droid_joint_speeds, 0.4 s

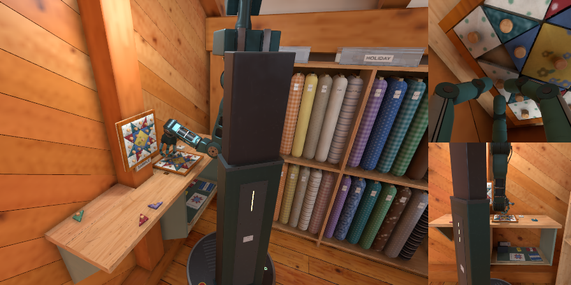R joints -54 8 107 -36 -81 -117, 384 301 45, 16 20 -97, -98 18 -13, 19, tips 0 -20 152, 14 8 150, -16 9 152. Torso joints 682. Base. Camera -746 324 635, 87 -25 -42, -27 -96 1

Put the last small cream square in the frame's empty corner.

[0.25, 0.16, 0.04, 0.19, -0.11, -0.42, 0.77, 0.000, -0.003, 0.000, 0.009, 0.005, 0.002, -0.005, 0.002, 0.002, 0.000, 0.000, 0.000, 0.000]
